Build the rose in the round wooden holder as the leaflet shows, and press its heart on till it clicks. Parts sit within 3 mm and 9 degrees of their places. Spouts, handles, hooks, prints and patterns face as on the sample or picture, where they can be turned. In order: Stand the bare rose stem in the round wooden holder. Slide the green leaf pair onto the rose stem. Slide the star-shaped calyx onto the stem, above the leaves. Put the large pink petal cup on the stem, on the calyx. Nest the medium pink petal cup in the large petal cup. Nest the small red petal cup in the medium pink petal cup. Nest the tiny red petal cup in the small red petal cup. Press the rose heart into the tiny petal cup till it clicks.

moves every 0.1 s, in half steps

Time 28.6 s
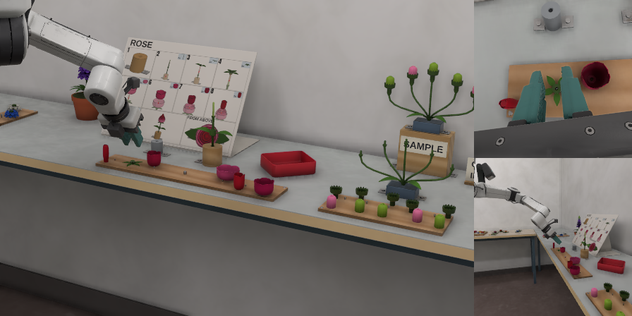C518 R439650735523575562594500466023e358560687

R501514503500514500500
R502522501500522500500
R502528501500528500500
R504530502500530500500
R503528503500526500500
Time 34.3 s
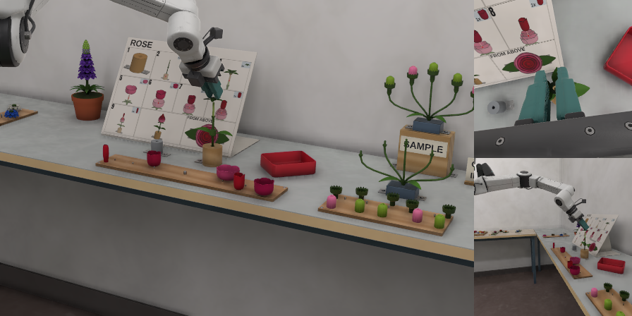C518 R491620745532575558587500451014e400540691

R500514500500500500497
R501518498500500500497
R501524498500500500497e506508501
R498528499500500500497
R498528499500500500497
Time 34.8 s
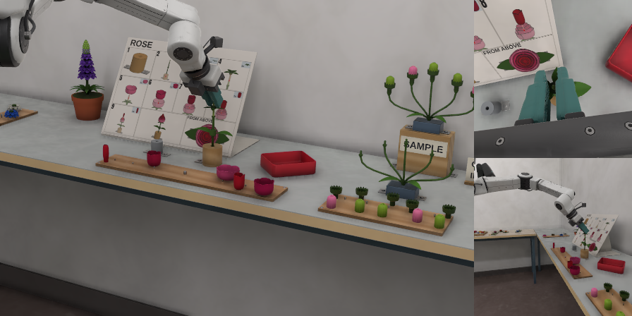C518 R491626745532575558587500451014e402543692

R498526499500500500497
R500518500500500500510
hold
hold
hold
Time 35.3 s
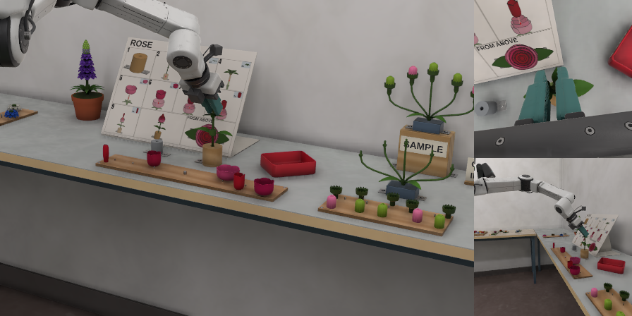C518 R491630745532575558587500451014e402545692

hold
hold
hold
hold
hold
hold
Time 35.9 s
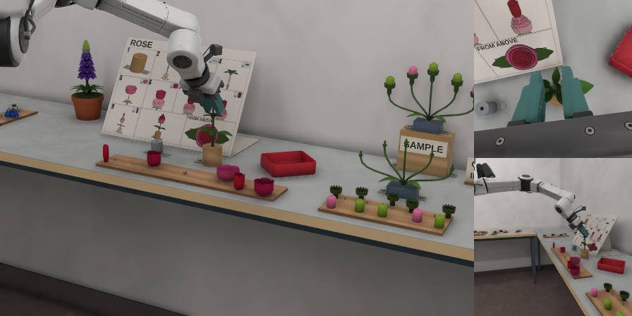C518 R491630745532575558587500451024e402545692

R494496489
R485492474
R475488452500502500500
R473490431500504500540e472464494
R495510421502512501540e493482497
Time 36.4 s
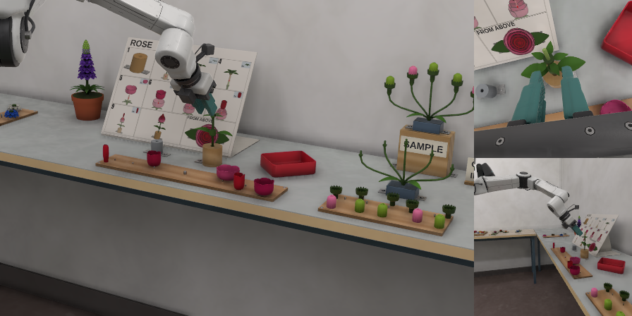C518 R486628735533575557587500450024e397540692

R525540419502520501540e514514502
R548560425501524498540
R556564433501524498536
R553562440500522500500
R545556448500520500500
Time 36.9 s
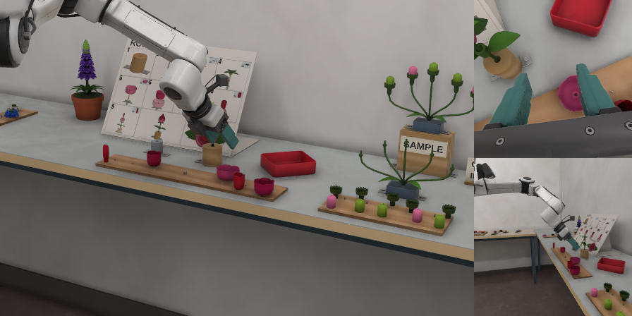C518 R499644715545574549574500432061e405550693

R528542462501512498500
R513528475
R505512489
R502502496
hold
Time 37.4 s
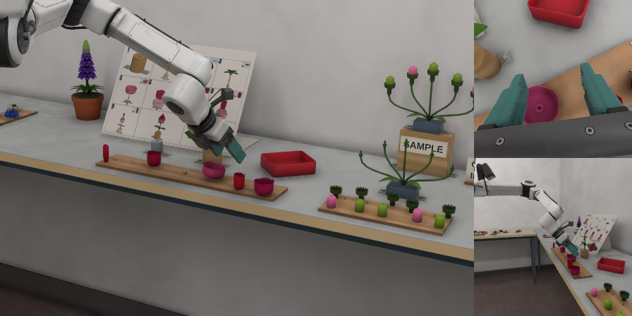C518 R501649710548574548571500430066e408556693

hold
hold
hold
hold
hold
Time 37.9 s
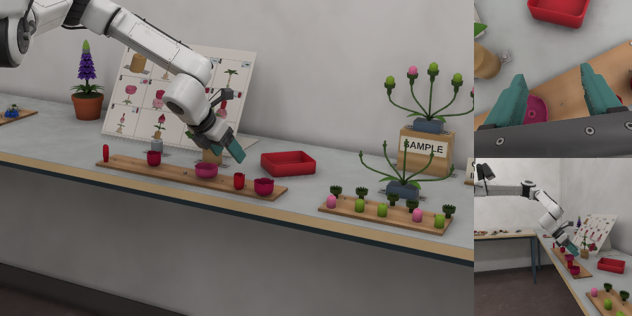C518 R501649710548574548571500430066e408556693

hold
hold
hold
R488500501
R473500506499496502500
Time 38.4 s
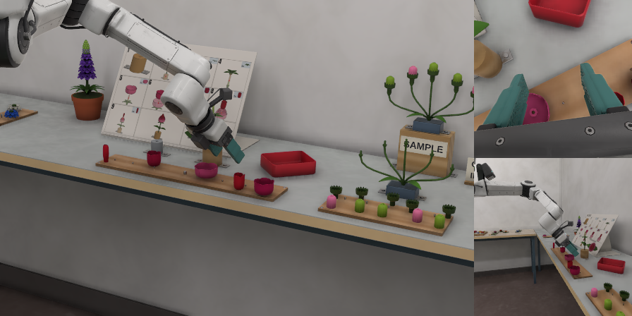C518 R500650710547574548571500430066e407556693

R454500510499492502500
R442500512500490500500
R447498512500492500500
R466498507500494500500
R484500502
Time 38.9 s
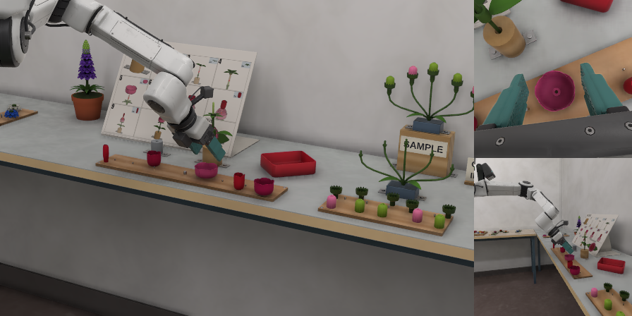C518 R489649713544574551576500435066e398555694

hold
hold
hold
R500508500
R500518500
R500530500
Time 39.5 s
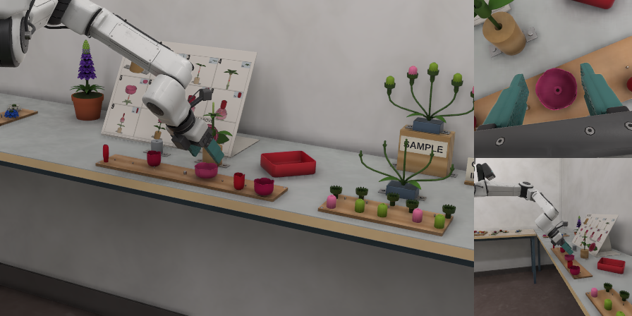C518 R488651713543574551576500435066e398556694

R500536500
R500532500
R499522497
R500510500
hold
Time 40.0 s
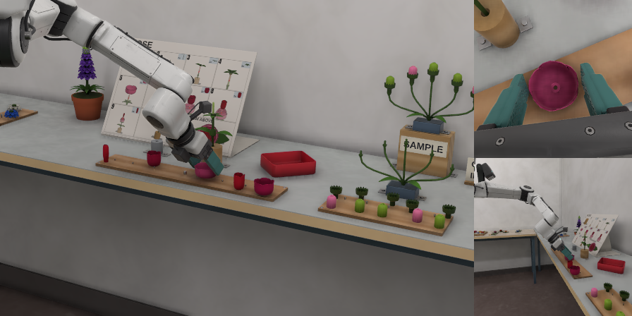C518 R488658713543574551576500435066e399562694

hold
R499500497500500500497
R501500498500500500496
R500498500
R500498500500500500497
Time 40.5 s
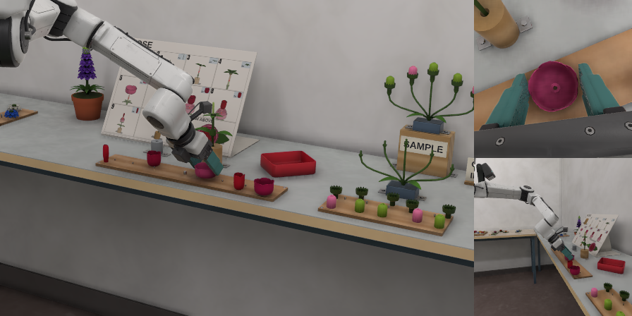C518 R488658713543574551576500435059e399562694

hold
R500500500500500500497
hold
hold
hold
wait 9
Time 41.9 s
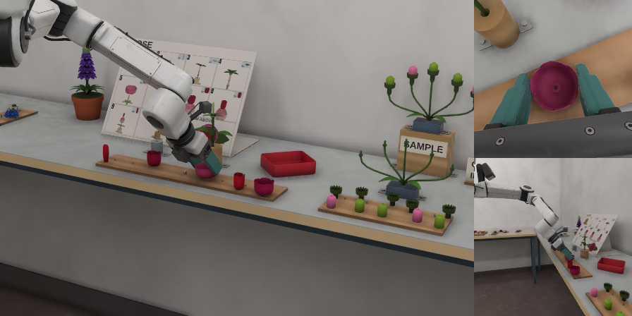C518 R488658713544574551576500435056e399562694

R500486500
R500468500
R501444503
R501424507
R501410518
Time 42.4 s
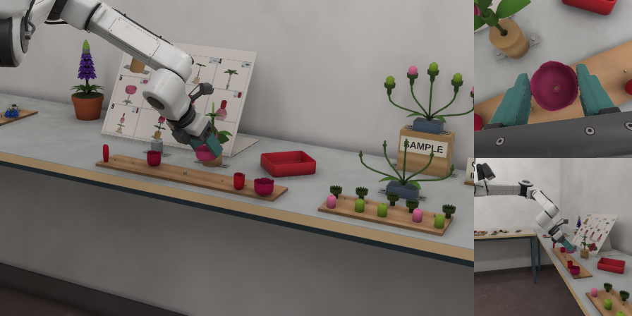C518 R488645714543574551576500435056e397553694

R504402530
R504400541
R504400545500498500500
R504408545e476456490
R505420544e475476493
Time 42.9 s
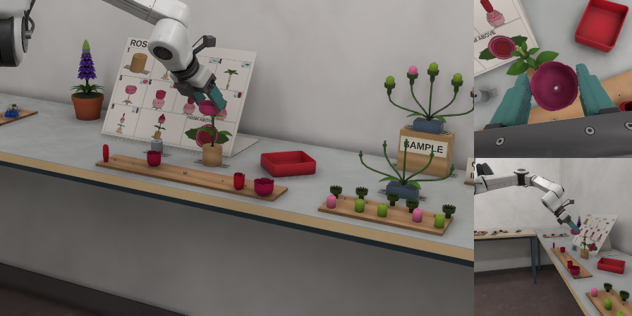C518 R489619725543574551577500436056e393535690

R502450540
R504478530
R503494519
hold
R500500500
hold
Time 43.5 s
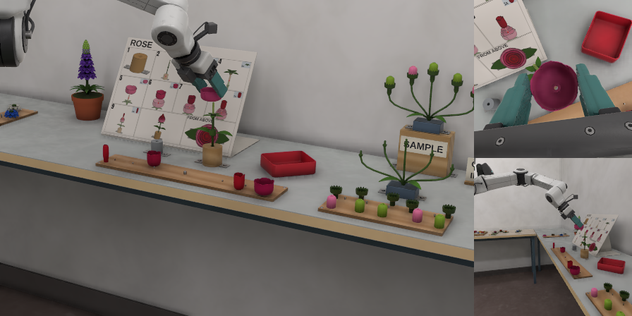C518 R490614731543574551577500436056e391533690

hold
R500500509
R501500522
R503500538
R504502545
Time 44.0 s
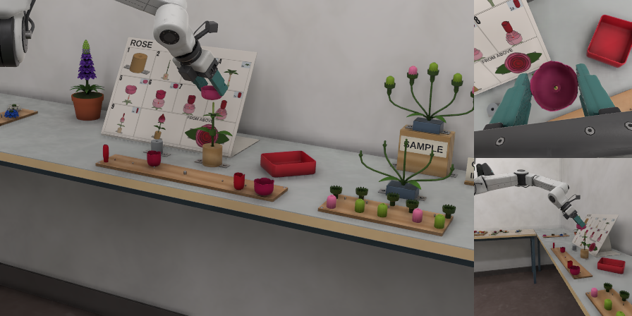C518 R490615737543574552577500436056e392535690

R504504545
R504504541e507514503
R503510528
R501516512
R499516502
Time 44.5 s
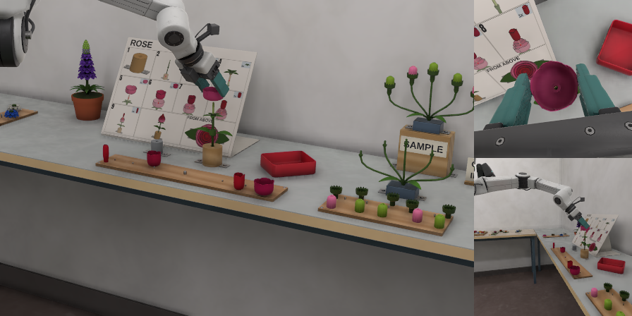C518 R491617744543574551577500436056e393540692

R500512500
R500514500
R500518500
R501522498
R501524498
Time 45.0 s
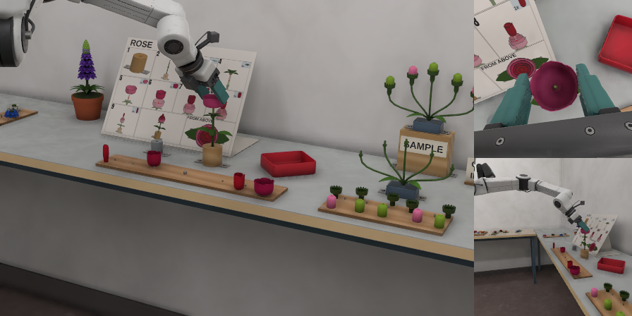C518 R491623744543574552577500436056e394543692

R500524500
R500520500500500500510
R500510500
hold
hold
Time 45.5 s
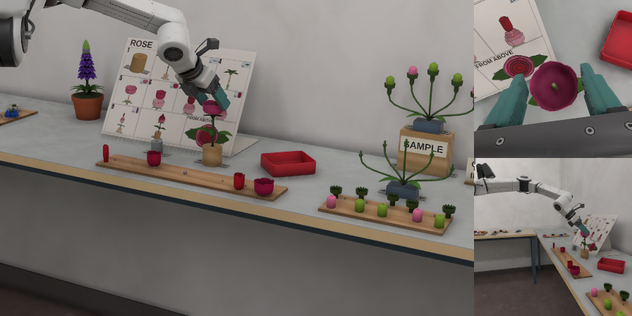C518 R491626744543574552577500436066e395546693

hold
hold
R491496490
R484492478
R469486460e472470494
R464486443500502500489e465462491
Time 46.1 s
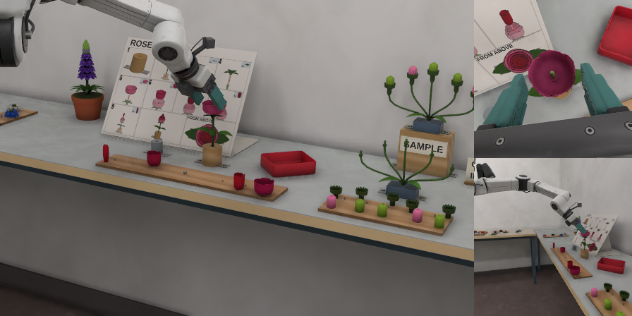C518 R487625740543574552577500436066e391542692

R487498426500506500500e483476495
R519516417500510500500e506500501
R548530416500512500500e535516505
R563536423500514500500e550530507
R568536425499514502500
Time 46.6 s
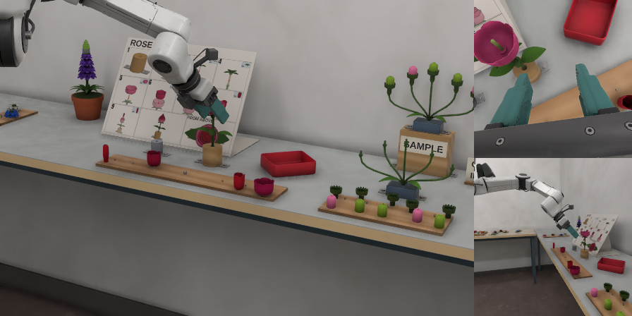C518 R493629719548574548571500429055e395543692

R567536427499514502500
R568536425500514500500
R567538427501514498500
R567538427500514500500
R567536427500514500500
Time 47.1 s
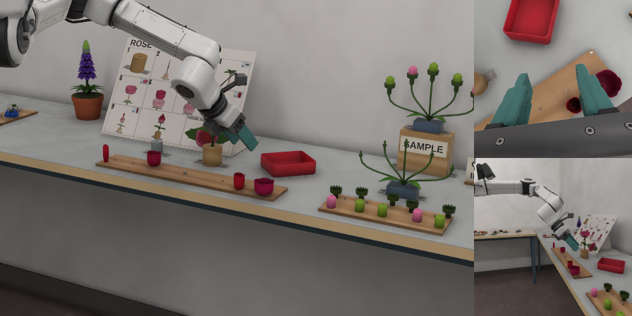C518 R512640699553574541561500421055e411553692

R560536433500512500500
R550534441500510500500
R531528459500506500500
R515522476
R504512491
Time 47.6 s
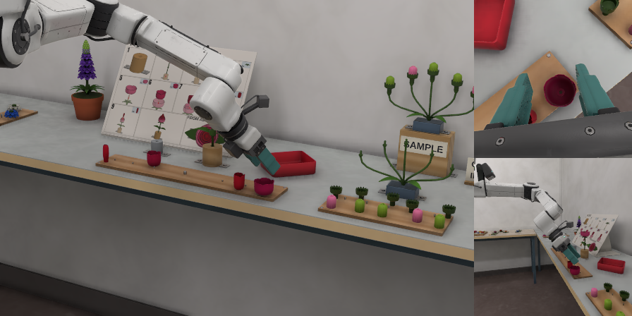C518 R523648686556574537555500416055e423562689

hold
hold
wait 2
R500504500500498500500
R500512500500496500500
R501522498500492500500
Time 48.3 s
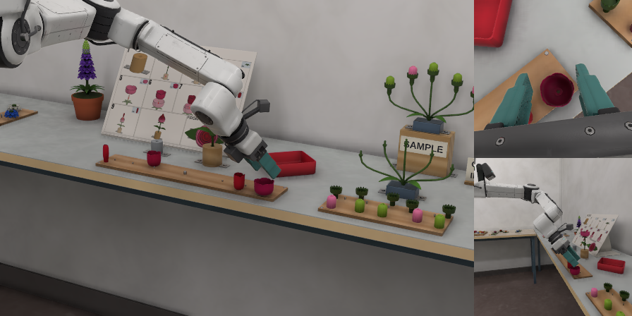C518 R523650685555574538557500417055e424563689

R499528497500490500500
R498526499
R500518500
hold
hold
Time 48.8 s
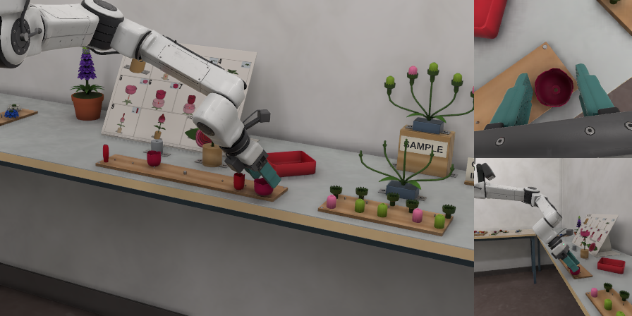C518 R523656685554574540560500420055e426568688

hold
R500500500500498500497
R500500500500498500496
hold
hold
R500498500500500500497
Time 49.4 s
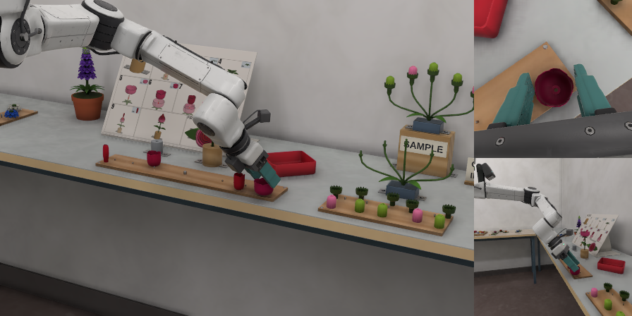C518 R523656685554574540560500420051e426568688

hold
R500500500500500500497
hold
R498500499
hold
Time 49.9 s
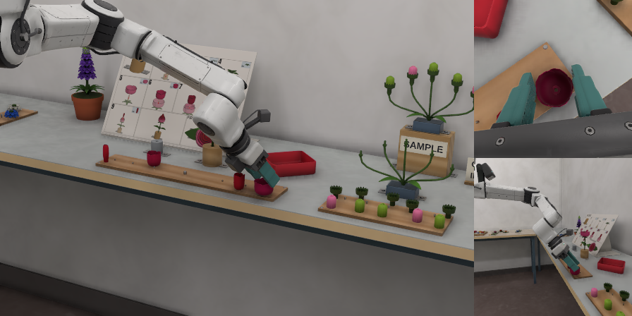C518 R523655685554574540560500420046e426568688

hold
hold
hold
hold
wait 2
R500488500
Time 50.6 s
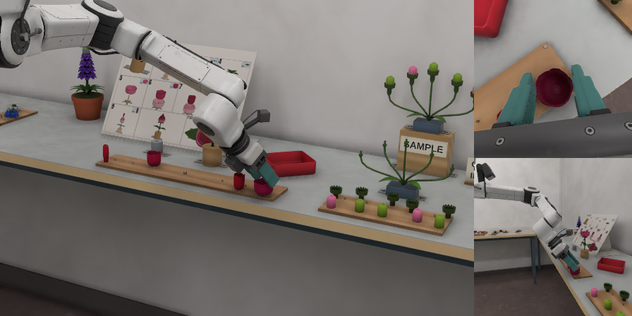C518 R523655685554574540560500420045e426568688

R500472500
R498448505
R494432513
R488428538500498500500
R481434562500496500500
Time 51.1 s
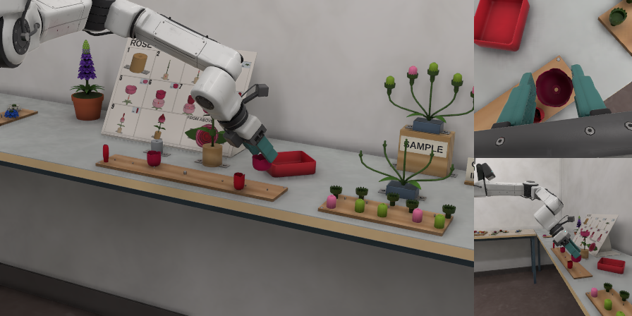C518 R522642689553574541561500420045e421558689

R475442581500496500500
R471446586500496500500
R469448589500496500500
R472448588500496500500e459464504
R472448588500496500500e462464501
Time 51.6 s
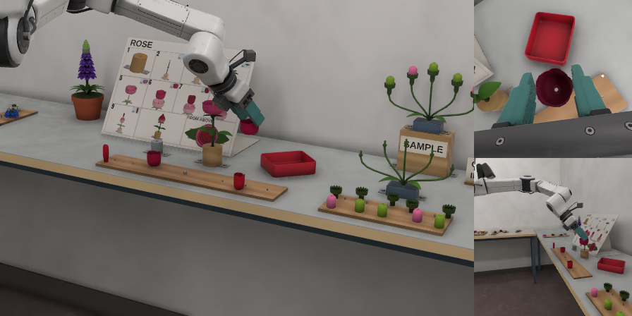C518 R513626714551574543564500423045e409548692

R470448587500496500500
R469448589500496500500
R470450587500496500500
R465458579
R460468565500498500500
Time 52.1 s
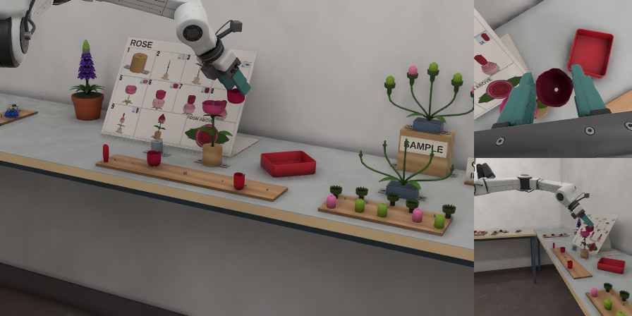C518 R505613737550574544566500425045e400544692

R464482543e469500502
R474492524e478494499
R486498511e489498500
hold
hold
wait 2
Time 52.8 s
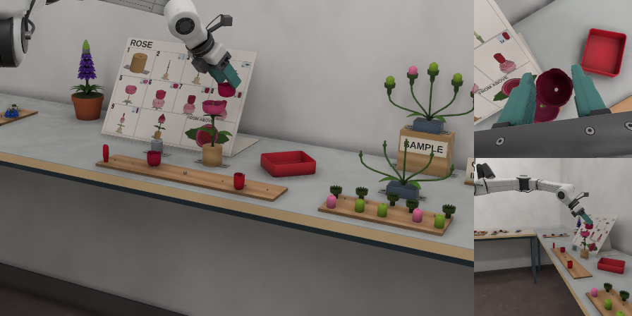C518 R500611742550574545567500426045e395544692

R487500501
R473500506
R461502509
R461508509
R473514508
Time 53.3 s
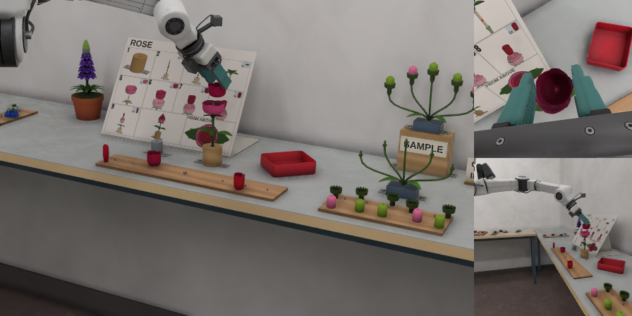C518 R494612743550574545567500426045e388545692

R490518502
R498518499
R498516499e502504501
R500520500e502506501
R501524498e504510502
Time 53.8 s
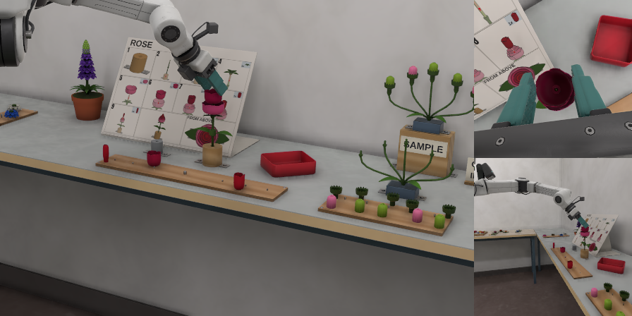C518 R491617744550574545567500425045e388547693

R501526498e502512501
R500522500500500500510e504512502
R500512500e502506501
hold
hold
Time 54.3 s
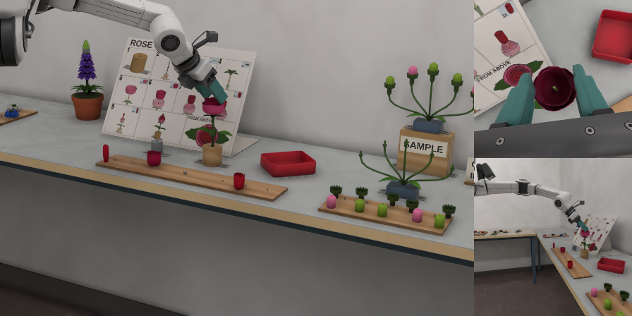C518 R491622744550574545567500426053e389549693

hold
hold
hold
hold
hold
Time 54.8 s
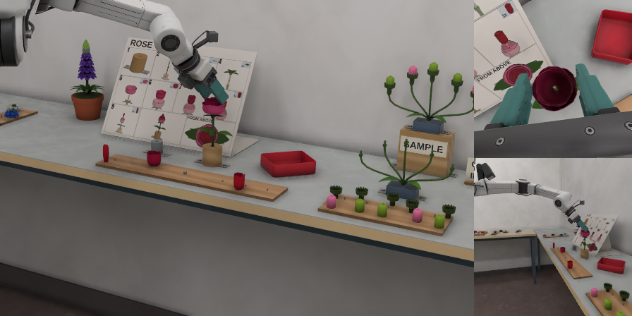C518 R491622744550574545567500426055e389549693

hold
hold
R492498492
R483494484
R466488472
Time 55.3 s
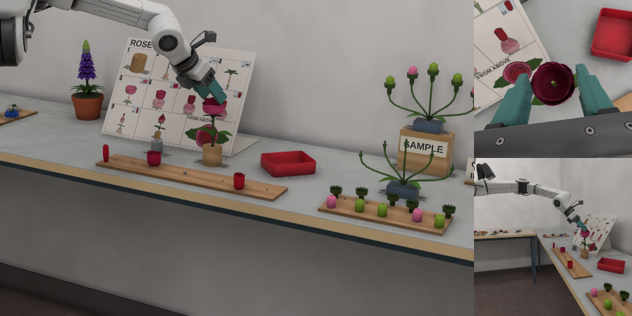C518 R490621742550574545567500426055e387548693

R452488461500498500490
R435504458500490500500
R427528463500482500500
R426550478500474500500
R430566491500468500500
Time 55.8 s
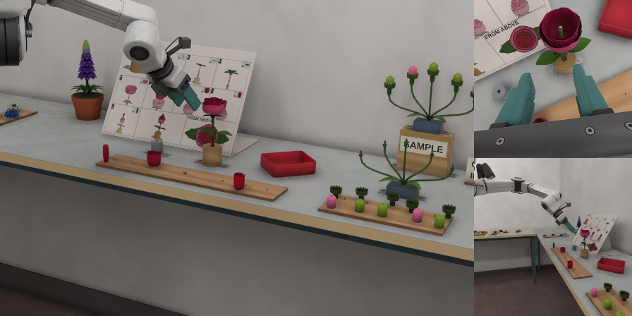C518 R473626733544574551575500434045e374545691

R434574497499466502500
R434574497499468502500
R441566496500472500500
R448556494500478500500
R464540493500488500500
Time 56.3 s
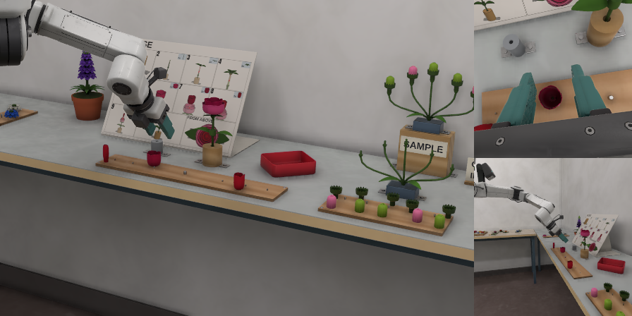C518 R456644732529574560590500457045e367559690

R479524493
R491512496
R498504499499500502500
hold
R500498500
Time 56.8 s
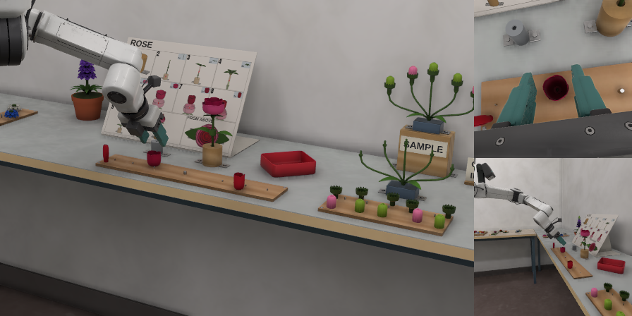C518 R453648731528574561591500458045e365562690

hold
hold
R500500500500504500500
R502504501500508500500
R502508501500514500500
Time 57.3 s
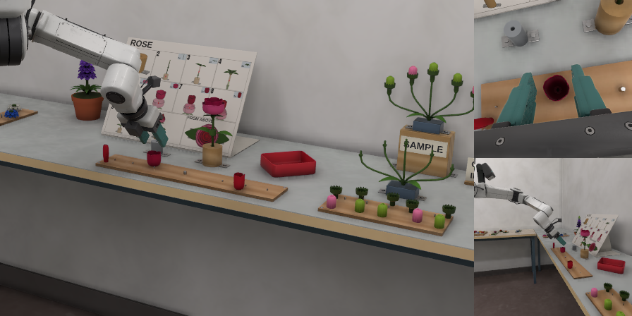C518 R453648732530575559589500455045e365561690

R502510501500522500500
R502512501500528500500
R503514499500528500500
R504512500500526500500
R503512499500520500500
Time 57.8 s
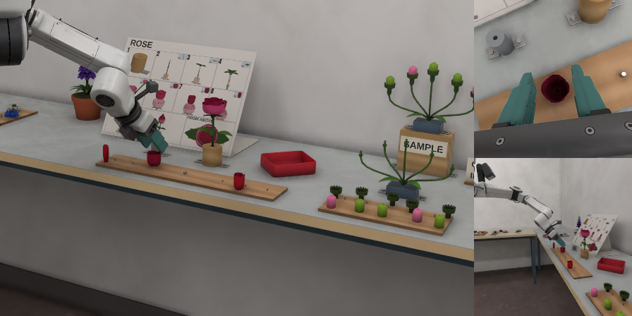C518 R454652732543574551576501435045e363558689

R500514500498512499500
R500516500
R500510500
hold
hold
R500500500500500500497
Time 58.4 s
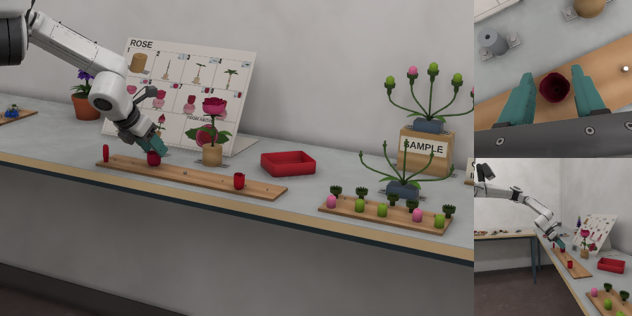C518 R454655732545575549574500432045e364559689

R501500498500500500496
hold
hold
R500498500500500500497
hold
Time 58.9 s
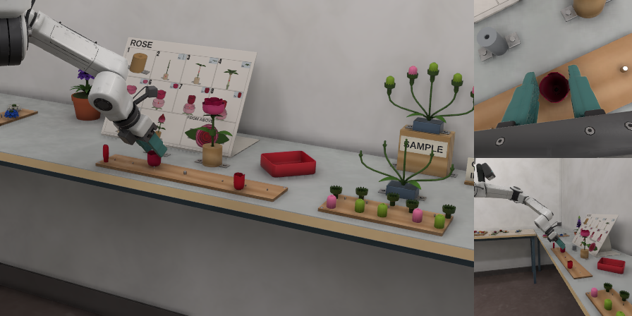C518 R454655732545575549574500432038e364559689

R500500500500500500497
hold
hold
hold
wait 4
R500488500
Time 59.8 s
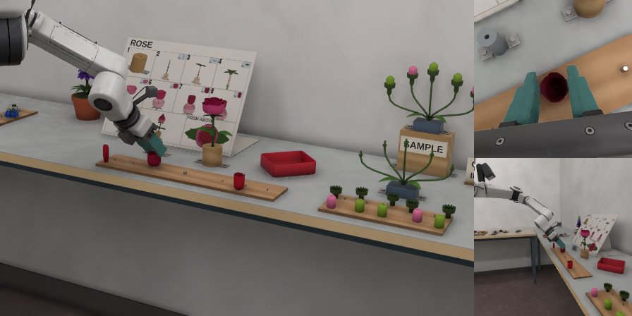C518 R454655732545575549574500432036e364559689

R500474500
R502452501500498500500
R505434502500496500500
R517424505500488500500
R527420512500480500500
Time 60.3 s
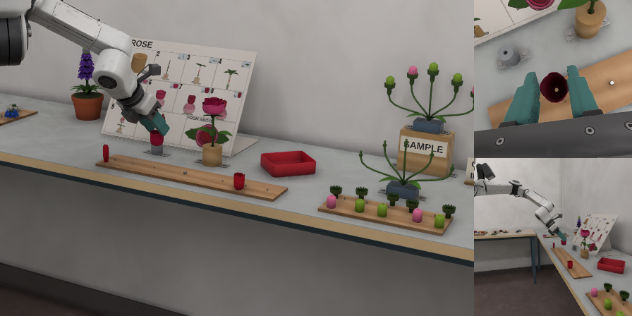C518 R456641732543575551577500436036e365548689

R539418515500472500500
R545418518500468500500
R549420517500466500500
R547422518500466500500
R546430516500470500500
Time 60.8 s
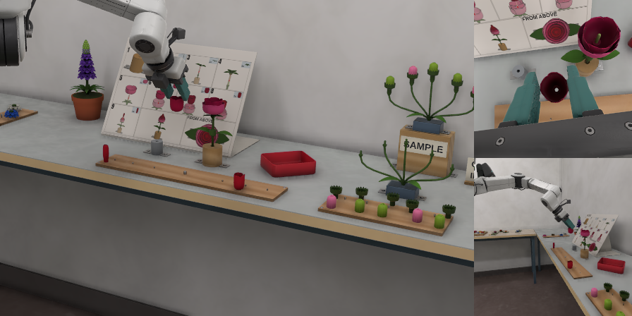C518 R469617737525575561593499463036e379538690

R543440517500476500500
R536464514502486501500
R525484509502494501500
R514496504
hold
